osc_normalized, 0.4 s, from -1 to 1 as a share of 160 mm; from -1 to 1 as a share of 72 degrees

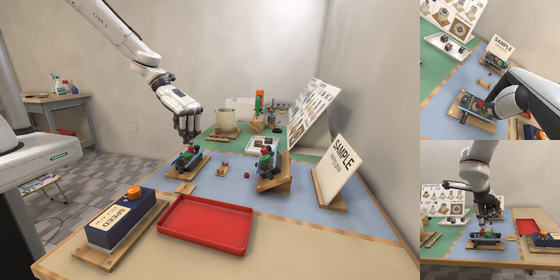R 500 349 109, -3 3 -100, 99 -10 -3, 0, tips 21 56 177, 24 74 179, 9 62 104, -14 57 92, -30 56 83. Base. Camera 799 -226 340, -33 88 -34, 94 34 -3

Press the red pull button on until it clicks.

[0.011, 0.060, 0.005, -0.022, -0.022, 0.071, 1.00, 0.000, 0.000, 0.000, -0.004, 0.006, 0.001, 0.000, 0.000, -0.006, 0.000, 0.003, -0.009, -0.002, 0.007, -0.006, 0.000, 0.000, 0.000]
